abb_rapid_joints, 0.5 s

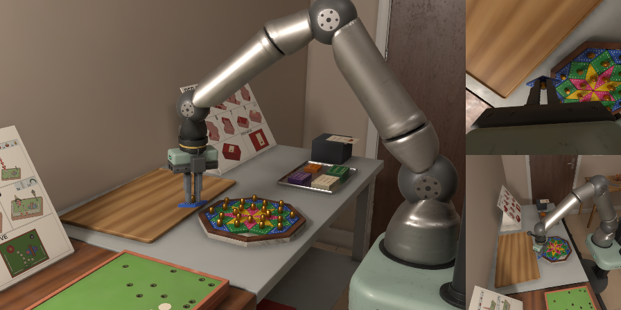R joints -10 29 0 101 -2 49 49, 556 88 72, 3 -2 -100, -60 -80 0, 12. Torso joints 409. Camera -93 1085 526, 46 -84 -28, -88 -48 1
MoveAbsJ [-10.1,28.7,0.4,100.8,-2.3,49.0,49.0], vmax, fine, tool0;
g_MoveTo 11.8;
Set_torso [409.1];

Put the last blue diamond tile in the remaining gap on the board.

MoveAbsJ [-18.6,15.4,-3.8,122.3,-1.2,41.6,72.9], vmax, fine, tool0;
g_MoveTo 0.2;
